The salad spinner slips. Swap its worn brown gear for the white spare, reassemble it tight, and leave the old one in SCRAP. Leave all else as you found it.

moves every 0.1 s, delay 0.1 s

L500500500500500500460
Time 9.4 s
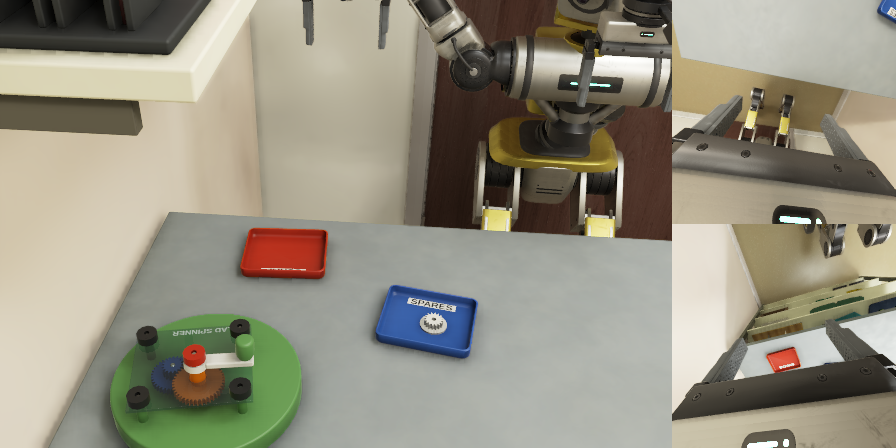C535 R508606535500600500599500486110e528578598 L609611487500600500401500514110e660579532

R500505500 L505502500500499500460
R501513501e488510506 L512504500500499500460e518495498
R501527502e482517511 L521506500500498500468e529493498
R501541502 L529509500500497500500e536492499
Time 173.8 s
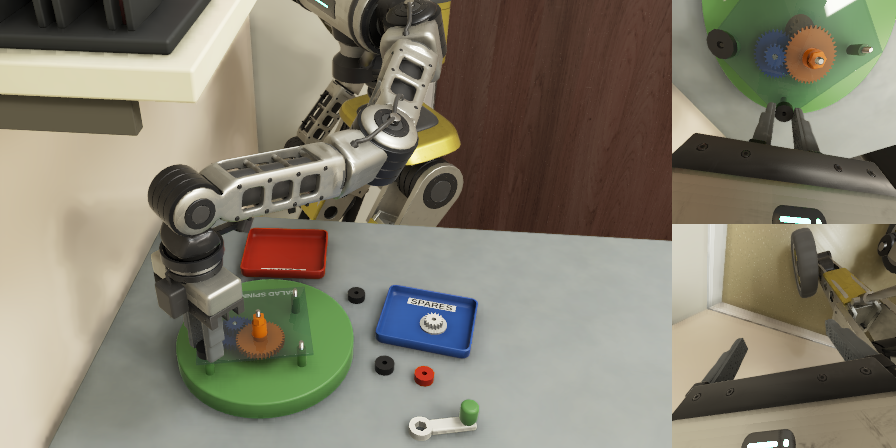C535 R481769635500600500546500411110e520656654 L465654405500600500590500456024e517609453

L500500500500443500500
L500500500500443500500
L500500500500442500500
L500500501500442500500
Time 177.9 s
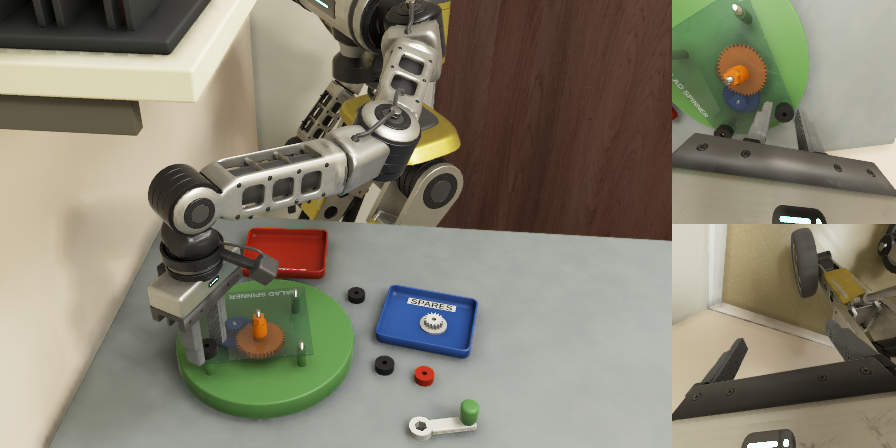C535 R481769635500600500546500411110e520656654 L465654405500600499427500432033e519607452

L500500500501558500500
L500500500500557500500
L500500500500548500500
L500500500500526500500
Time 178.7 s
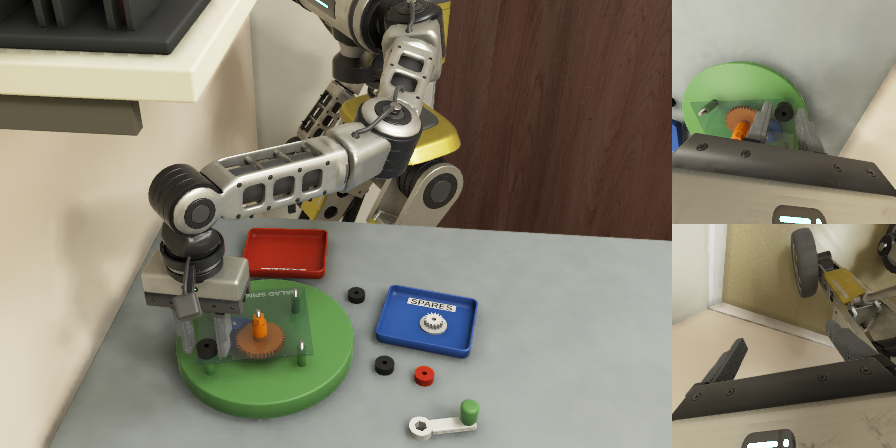C535 R481769635500600500546500411110e520656654 L465654405500600500401500514033e519606452

hold
hold
hold
L500500500500490500500
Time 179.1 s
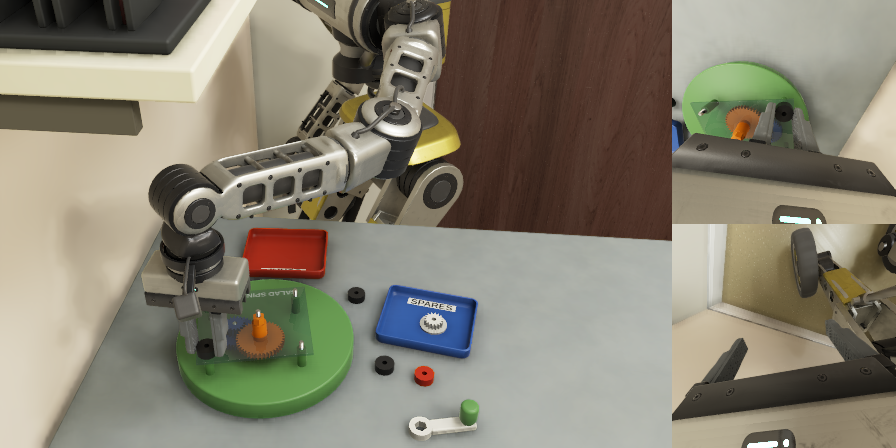C535 R481769635500600500546500411110e520656654 L465654405500600500401500512024e519606452

L500500500500468500500
L500500500500450500500
L500500500500444500500
L500500500500443500500
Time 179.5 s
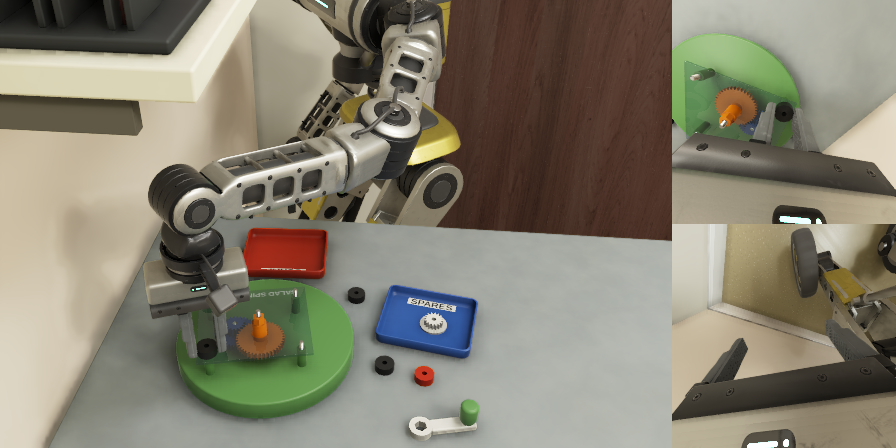C535 R481769635500600500546500411110e520656654 L465654405500600500418500443024e519606452

L500500500500442500500
L500500500500442500500e498505501
L500500500500443500500
L500500500500443500500
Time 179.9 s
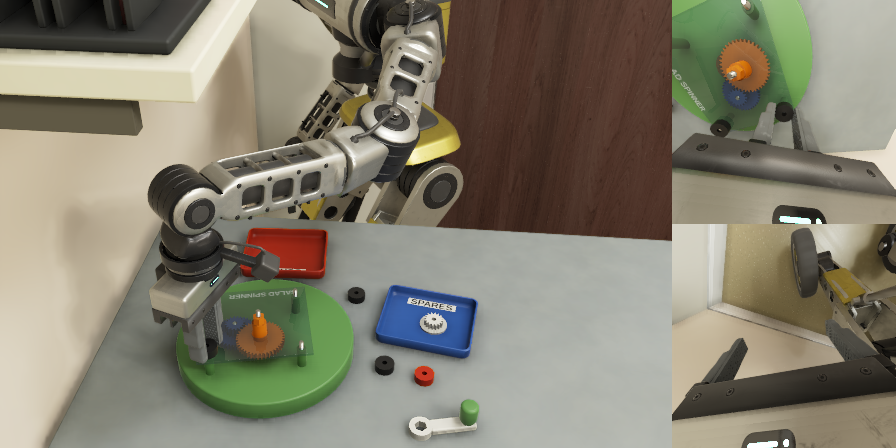C535 R481769635500600500546500411110e520656654 L465654405500600500491500400024e518608452

L500500500500442500500
L500500500500442500500
L500500500500442500500
L500500500500443500500
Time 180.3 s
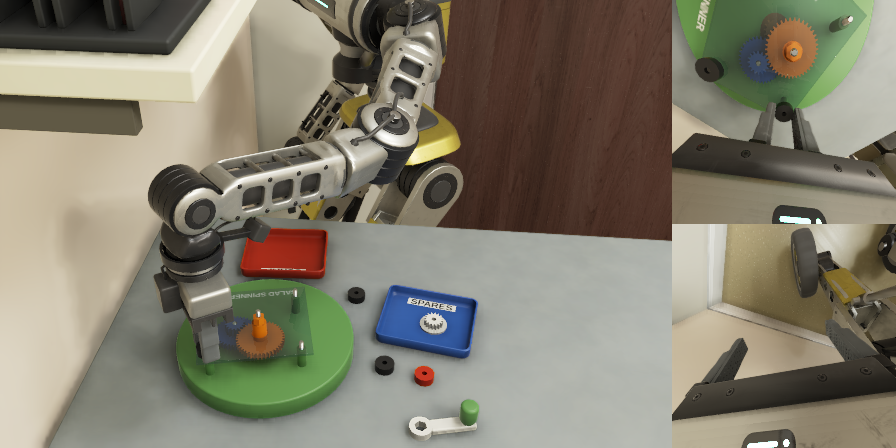C535 R481769635500600500546500411110e520656654 L465654405500600500571500429024e518608453

L500500500500443500500
L500500500500442500500
L500500500500442499500
L500500500500442499500
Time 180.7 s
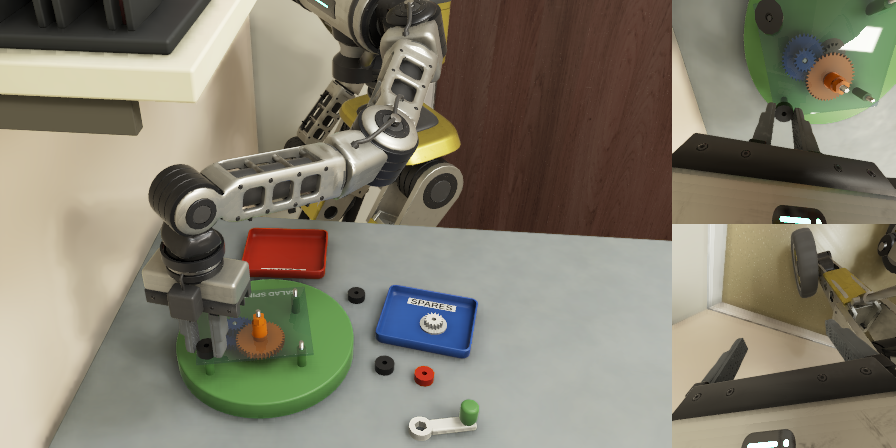C535 R481769635500600500546500411110e520656654 L465654405500600500600500509024e517609453

L500500500500443500500
L500500500500443500500
L500500500500442499500
L500500500500442500500
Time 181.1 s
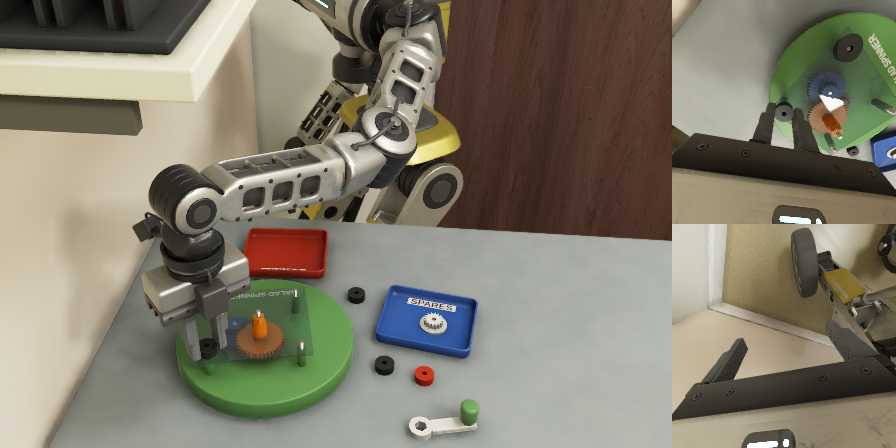C535 R481769635500600500546500411110e520656654 L465654405500600500557500582024e517610453

L500500500500442500500e497505501
L500500500500443500500
L500500501500443500500
L500500500500451500500
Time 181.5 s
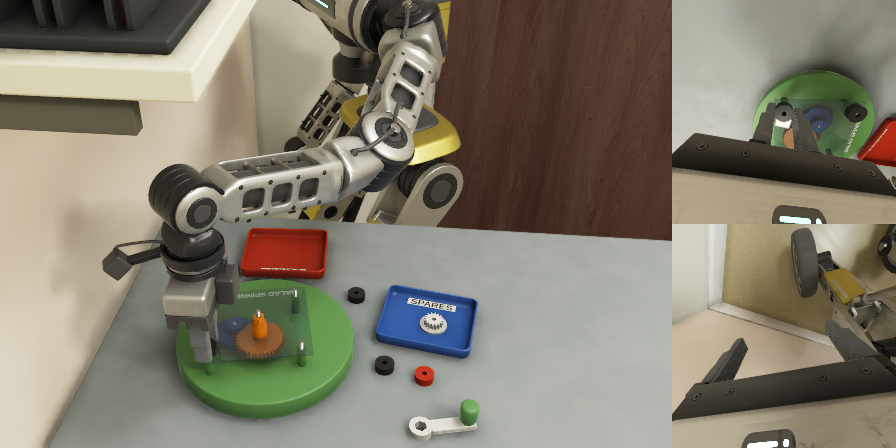C535 R481769635500600500546500411110e520656654 L465654405500600500485500599024e517612453

L500500500501473500500
L500498500
L500493500
L500487500
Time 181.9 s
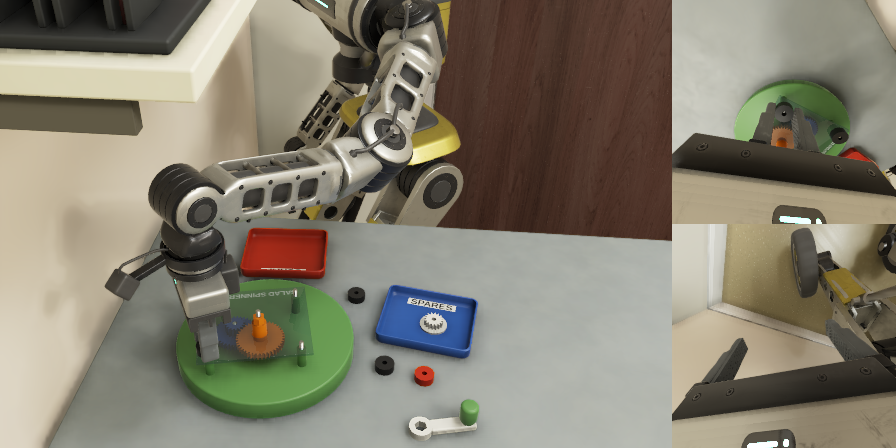C535 R481769635500600500546500411110e520656654 L465652405500600501462499593024e516611454

L500479500
L500476500
L500481500
L500488500
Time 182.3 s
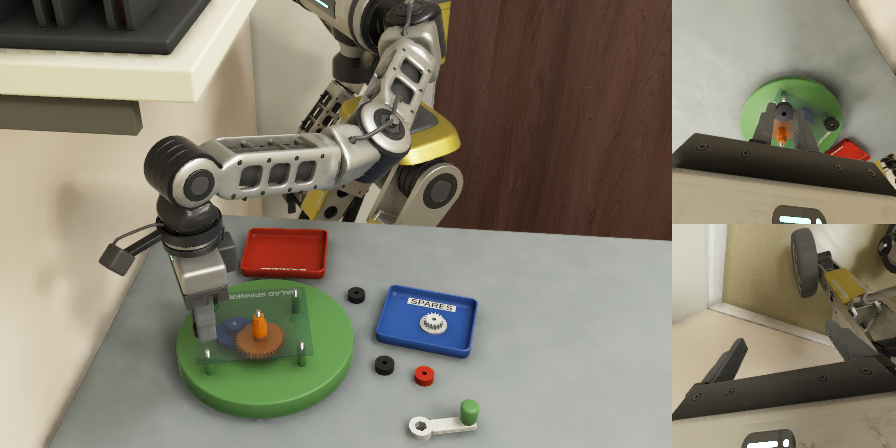C535 R481769635500600500546500411110e520656654 L465643405500600500462499593024e515607453

hold
hold
L500500500
hold
L502500500499502500500
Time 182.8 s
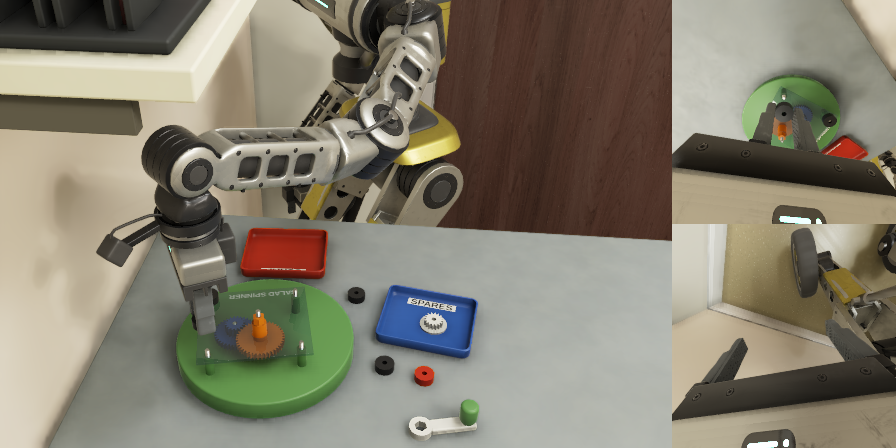C535 R481769635500600500546500411110e520656654 L465642405500600501462499593024e514606453

L508500500499508500500
L517500499500516500500
L528500497501526500500
L537500496501535500500
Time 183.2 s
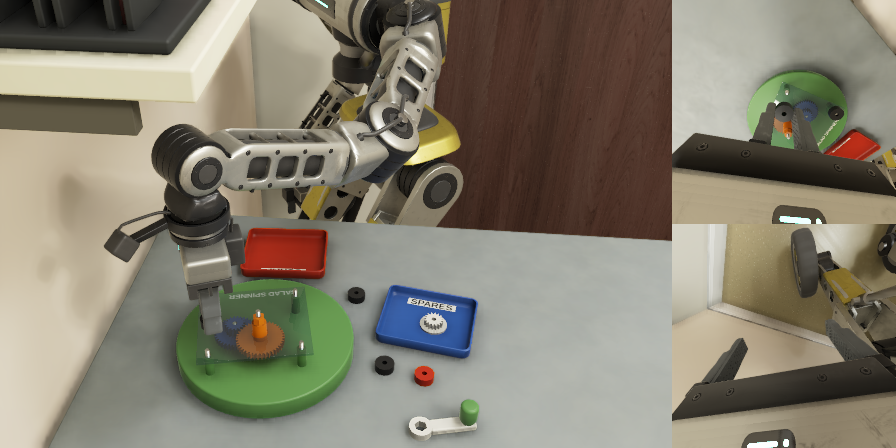C535 R481769635500600500546500411110e520656654 L472642404500600500486500599024e522608452

L544500496500542500500
L548500496500545500500
L549500496500546500500
L549500496500547500500
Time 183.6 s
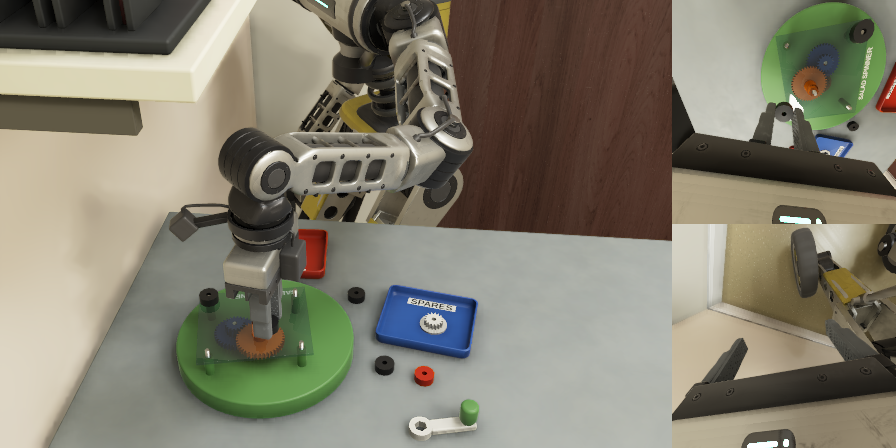C535 R481769635500600500546500411110e520656654 L490642403500600500542500591024e542607451

L548500496500547500500
L547501496500547500500
L545503496500547500500
L539509497500547500500
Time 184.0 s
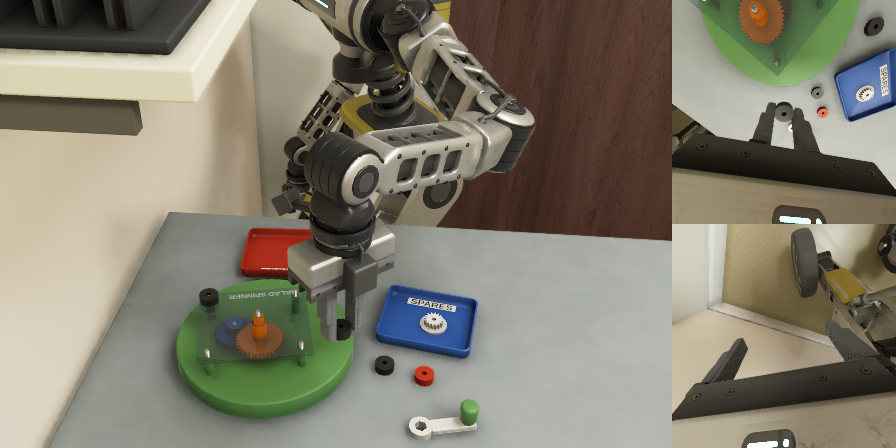C535 R481769635500600500546500411110e520656654 L511643401500600500591500541024e560600454

L530519498500547499500
L519529498500547499500
L509538499500547500500
L503542499500543500500
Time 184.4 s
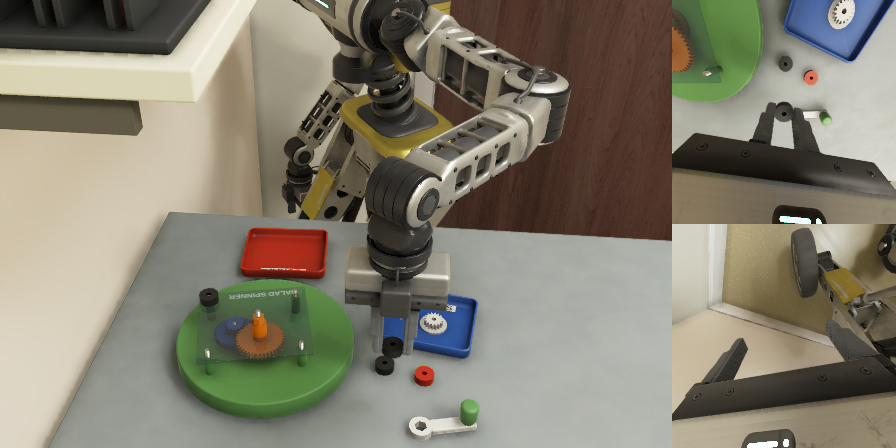C535 R481769635500600500546500411110e520656654 L522652400500600500596500471024e567596457

L501538500500533500500
L500531500500521500500
L500521500500509500500
L500511500500502500500
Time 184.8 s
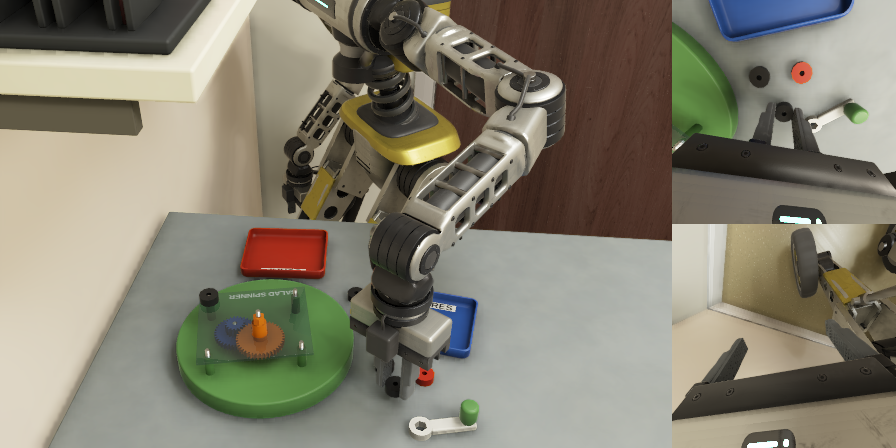C535 R481769635500600500546500411110e520656654 L522668400500600500575500434024e565599456

L500504500
hold
hold
L500501500500500500514
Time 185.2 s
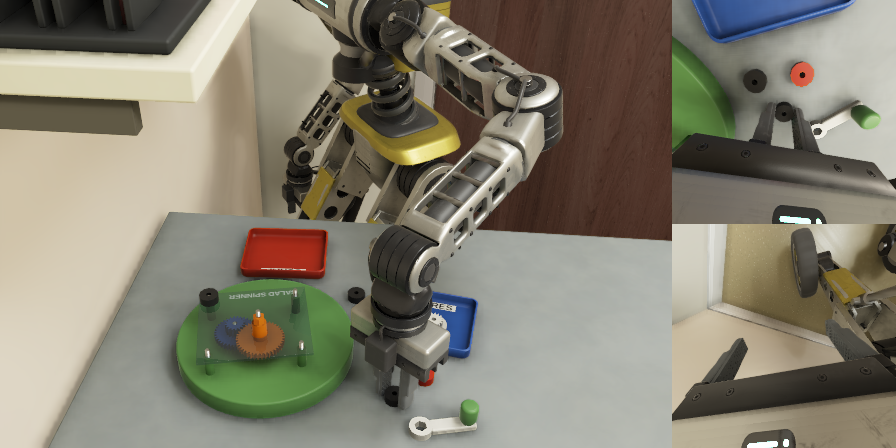C535 R481769635500600500546500411110e520656654 L523670400500600500575500434027e565599456

hold
L500500500
hold
L500496500
L500489500500501500500
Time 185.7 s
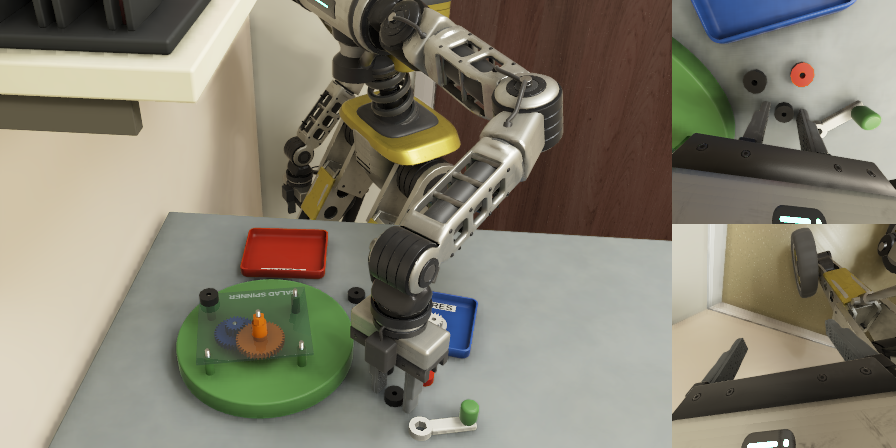C535 R481769635500600500546500411110e520656654 L523670400500600500575500434038e565599456

L500479500500508500500
L500467500500524500500
L499459500500538500500
L495456502500546500500
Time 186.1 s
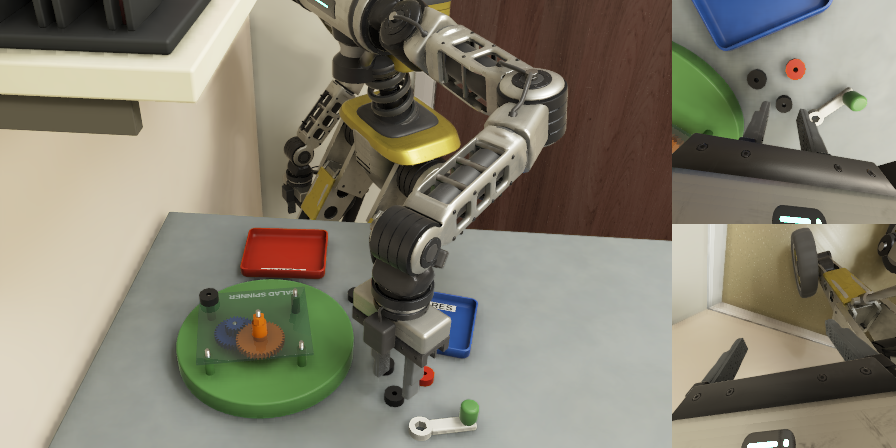C535 R481769635500600500546500411110e520656654 L522658400500600500556500417038e567596457

L488460506500549500500
L478471511501550500500
L467484516501551499500
L458494520500551500500
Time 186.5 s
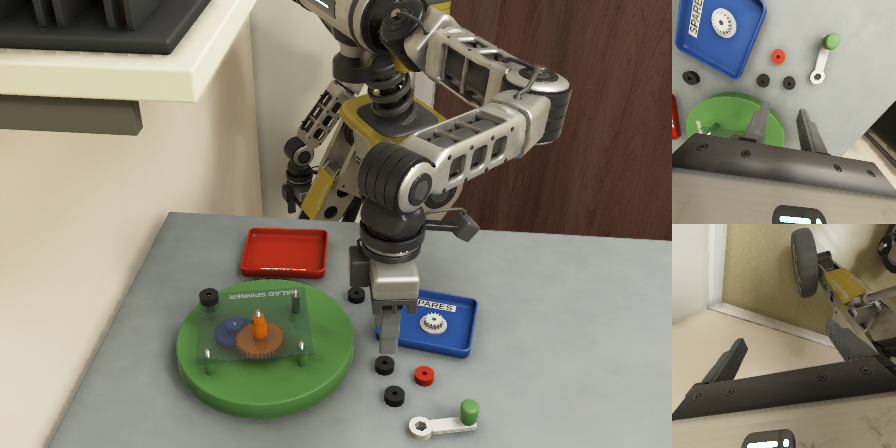C535 R481769635500600500546500411110e520656654 L515643404500600500485500401038e563599455

L453499522500550500500
L452500523500550500500
L451500524500550500500e468514493
L452500524500550500500
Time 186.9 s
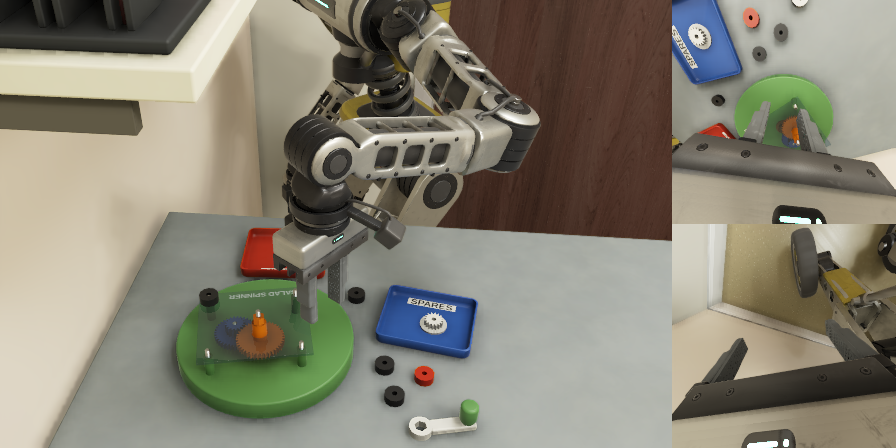C535 R481769635500600500546500411110e520656654 L495642413500600500421500439038e551606452

L452501524501550500500
L452501523501550500500
L454501522500549500500e465501499
L458502520500546500500
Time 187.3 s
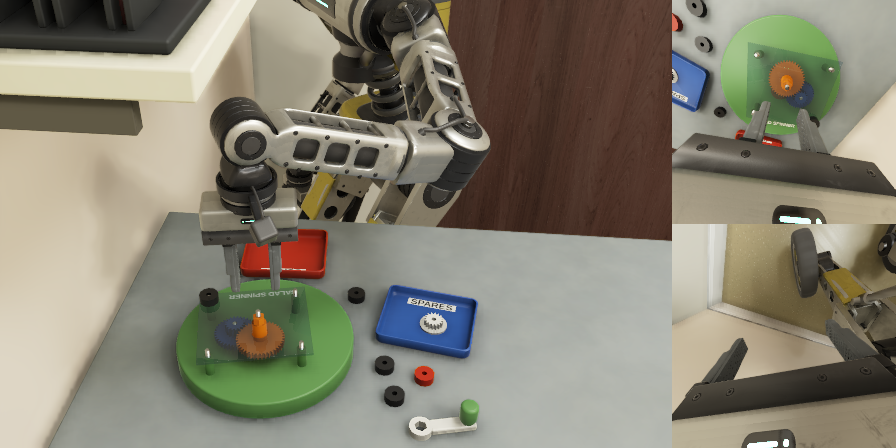C535 R481769635500600500546500411110e520656654 L471642425501600500402500520038e535609451

L467504516500539500500e476497501
L481509509500528501500e488497500
L493509503500517501500e499499500
L499506501
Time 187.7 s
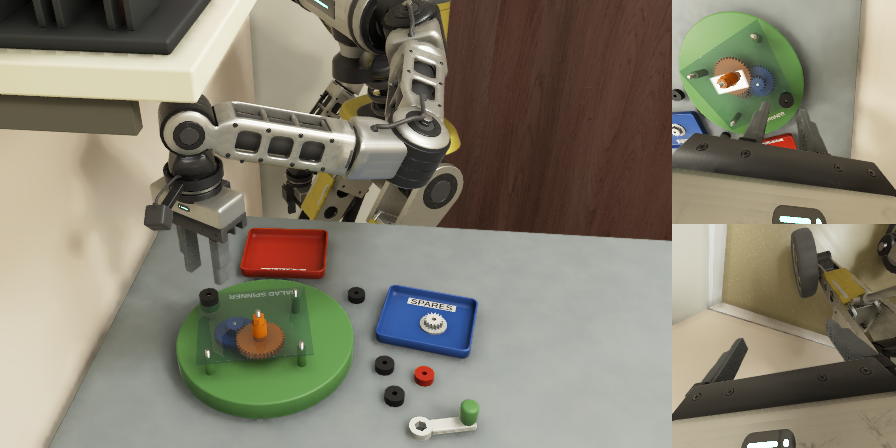C535 R481769635500600500546500411110e520656654 L461645429500600500421500561038e528608451

L500502500500501500500
L500500500
hold
L500501500
L500505500
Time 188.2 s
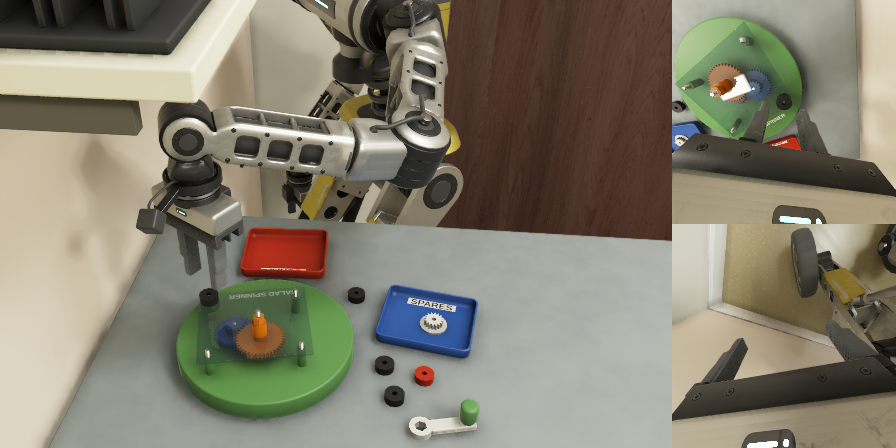C535 R481769635500600500546500411110e520656654 L461646430500600500421500562038e528609451

L500510500
L500517500
L500519500
L500515499
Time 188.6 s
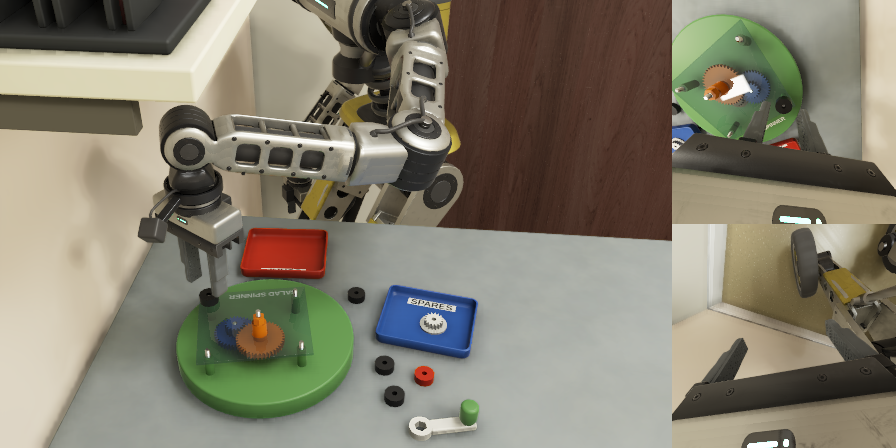C535 R481769635500600500546500411110e520656654 L461651430500600500421500562038e529611451

L500509499
L500504500
hold
hold
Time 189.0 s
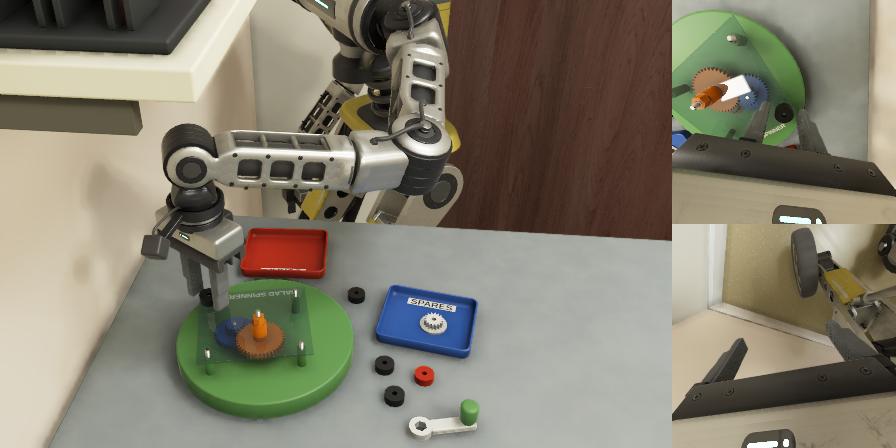C535 R481769635500600500546500411110e520656654 L461655429500600500421500561038e529611451

L500500500500500500462
hold
hold
hold
